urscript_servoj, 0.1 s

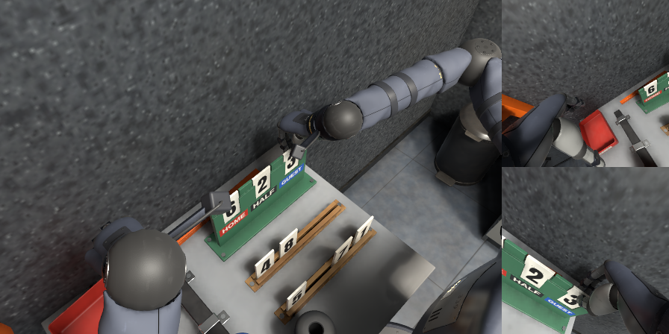R joints 100 37 -97 111 -124 80 -99, 566 -112 178, 7 -3 -100, 100 -4 7, 2, tips 16 36 124, 24 53 125, 6 53 125, -10 43 56, -22 42 51. L joints 115 67 -72 110 88 -99 42, 471 317 389, 0 0 -100, -100 0 0, 96, tips 15 12 123, 21 -106 124, 4 -106 125, -13 -107 122, -28 -104 102. Torso joints 634. Camera 192 347 927, 44 -38 -81, -70 -71 -5
servoj([1.7507, 0.6459, -1.6872, 1.9445, -2.1557, 1.3909, -1.7316]) # right
rq_move(250) # right
set_thumb([0.016, 0.036, 0.124]) # right
set_index([0.024, 0.053, 0.125]) # right
set_middle([0.006, 0.053, 0.125]) # right
set_ring([-0.010, 0.043, 0.056]) # right
set_little([-0.022, 0.042, 0.051]) # right
servoj([2.0135, 1.1680, -1.2531, 1.9128, 1.5397, -1.7201, 0.7305]) # left
rq_move(0) # left
set_thumb([0.015, 0.012, 0.123]) # left
set_index([0.021, -0.106, 0.124]) # left
set_middle([0.004, -0.106, 0.125]) # left
set_ring([-0.013, -0.107, 0.122]) # left
set_little([-0.028, -0.104, 0.102]) # left
set_torso([0.634])

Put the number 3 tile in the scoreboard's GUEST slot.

servoj([1.7703, 0.6399, -1.6677, 1.9305, -2.1219, 1.3999, -1.7481]) # right
rq_move(238) # right
set_thumb([0.016, 0.033, 0.124]) # right
set_index([0.024, 0.056, 0.125]) # right
set_middle([0.006, 0.056, 0.125]) # right
set_ring([-0.011, 0.042, 0.056]) # right
set_little([-0.021, 0.041, 0.051]) # right
servoj([2.0137, 1.1689, -1.2528, 1.9131, 1.5401, -1.7201, 0.7301]) # left
